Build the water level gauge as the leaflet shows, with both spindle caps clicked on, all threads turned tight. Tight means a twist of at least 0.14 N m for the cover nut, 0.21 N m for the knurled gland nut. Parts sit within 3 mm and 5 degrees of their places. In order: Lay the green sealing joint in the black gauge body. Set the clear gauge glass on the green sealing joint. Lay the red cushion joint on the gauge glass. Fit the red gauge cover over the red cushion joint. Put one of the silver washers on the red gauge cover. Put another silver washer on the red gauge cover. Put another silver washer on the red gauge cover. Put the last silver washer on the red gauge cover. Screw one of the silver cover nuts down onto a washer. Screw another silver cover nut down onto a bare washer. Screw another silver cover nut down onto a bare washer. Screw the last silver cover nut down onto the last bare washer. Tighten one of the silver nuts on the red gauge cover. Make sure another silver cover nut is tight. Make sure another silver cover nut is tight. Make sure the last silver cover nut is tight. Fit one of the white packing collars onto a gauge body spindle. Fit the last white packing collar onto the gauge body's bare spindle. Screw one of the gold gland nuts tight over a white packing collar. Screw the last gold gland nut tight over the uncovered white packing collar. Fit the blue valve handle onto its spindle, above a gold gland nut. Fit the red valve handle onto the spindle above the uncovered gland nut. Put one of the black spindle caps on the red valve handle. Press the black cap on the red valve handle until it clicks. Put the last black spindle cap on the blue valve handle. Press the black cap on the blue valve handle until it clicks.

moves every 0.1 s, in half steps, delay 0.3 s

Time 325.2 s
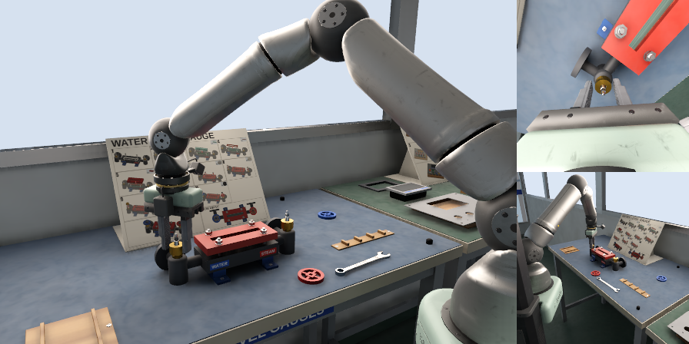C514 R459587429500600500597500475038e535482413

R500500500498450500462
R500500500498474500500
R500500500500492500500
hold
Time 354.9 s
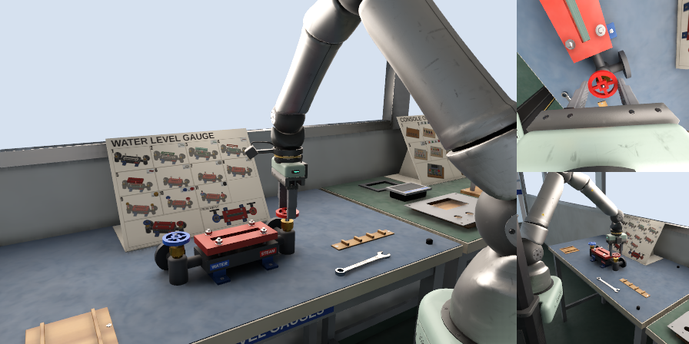C514 R519580463500600500476500597053e541466395

hold
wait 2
R506478499500498500500
R518458502500494500496
R551458505500486500500
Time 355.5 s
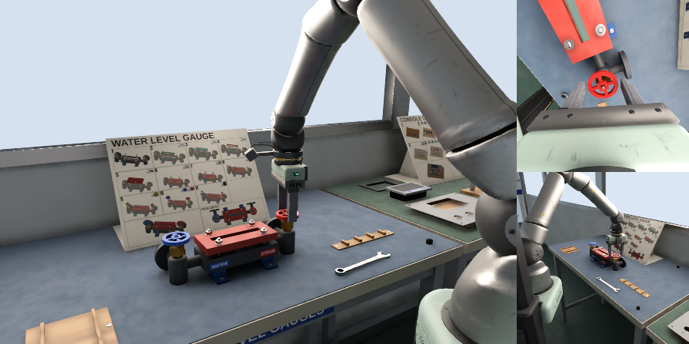C514 R519581463500600500476500597065e541467396

R583474511500478500492
R608492512500472500500
R618506513500468500495
R622516513500466500500e558490523
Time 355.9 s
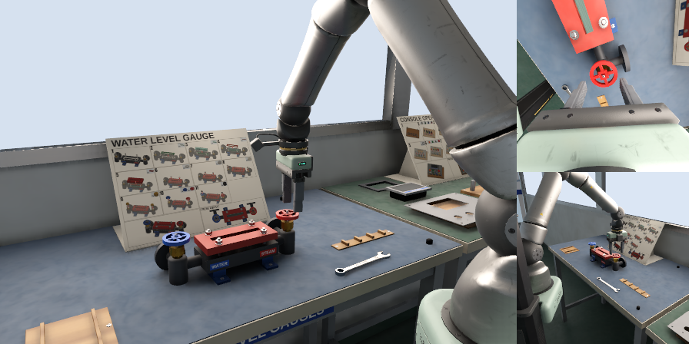C514 R524574464500600500470500596061e546463394

R622518513500466500495
R622518513500466500500
R620518513500466500495
R622520513500466500500
